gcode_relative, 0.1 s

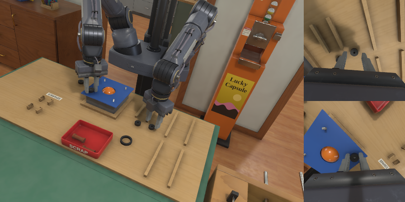R 562 -161 90, 0 0 -100, 64 -77 0, 25. L 615 110 52, 0 0 -100, 60 80 0, 41. Base. Camera 1283 115 634, -81 -3 -59, -17 97 18

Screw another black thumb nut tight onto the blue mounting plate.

T1 G91 G1 X0.0 Y0.0 Z0.0 A0.0 B0.0 C-0.5 S39.7
T2 G91 G1 X-0.1 Y0.8 Z-5.0
